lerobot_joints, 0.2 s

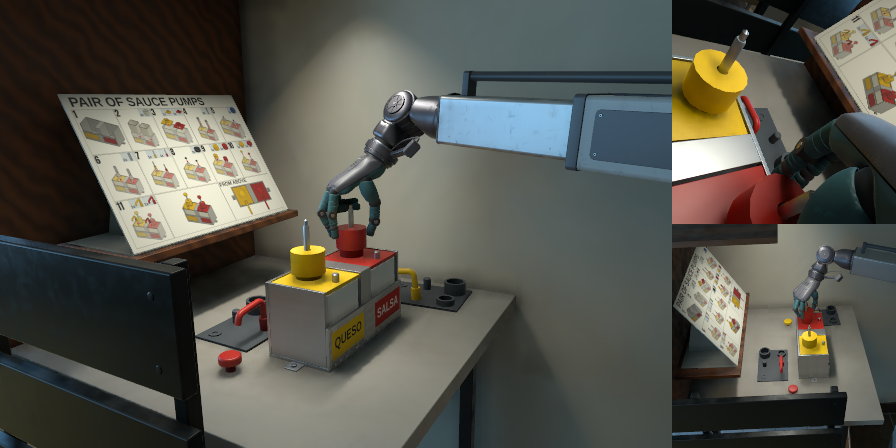R joints 27 94 205 32 -75 -62, 743 -245 172, 0 0 -100, 86 52 0, 51, tips 15 12 122, 24 76 123, 6 80 123, -8 31 78, -18 32 70. Torso joints 705. Base. Camera 386 603 388, 40 -89 -22, -91 -41 -3
{"j1.pos": 27.4, "j2.pos": 94.0, "j3.pos": 204.9, "j4.pos": 32.0, "j5.pos": -75.1, "j6.pos": -61.8, "grip.pos": 55, "thumb_x.pos": 14.9, "thumb_y.pos": 11.5, "thumb_z.pos": 122.5, "index_x.pos": 24.0, "index_y.pos": 76.4, "index_z.pos": 123.1, "middle_x.pos": 6.3, "middle_y.pos": 79.6, "middle_z.pos": 123.0, "ring_x.pos": -8.4, "ring_y.pos": 31.2, "ring_z.pos": 78.0, "little_x.pos": -18.4, "little_y.pos": 32.4, "little_z.pos": 69.9, "t1.pos": 705.1, "forward.pos": 0.0, "left.pos": 0.0, "turn_left.pos": 0.0}

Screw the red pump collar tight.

{"j1.pos": 25.3, "j2.pos": 94.2, "j3.pos": 171.9, "j4.pos": 22.3, "j5.pos": -64.3, "j6.pos": -40.1, "grip.pos": 36, "thumb_x.pos": 15.9, "thumb_y.pos": 30.5, "thumb_z.pos": 119.5, "index_x.pos": 23.0, "index_y.pos": 69.4, "index_z.pos": 122.1, "middle_x.pos": 6.3, "middle_y.pos": 69.6, "middle_z.pos": 121.0, "ring_x.pos": -8.4, "ring_y.pos": 30.2, "ring_z.pos": 74.1, "little_x.pos": -17.4, "little_y.pos": 31.4, "little_z.pos": 66.9, "t1.pos": 705.1, "forward.pos": 0.1, "left.pos": 0.0, "turn_left.pos": 0.0}
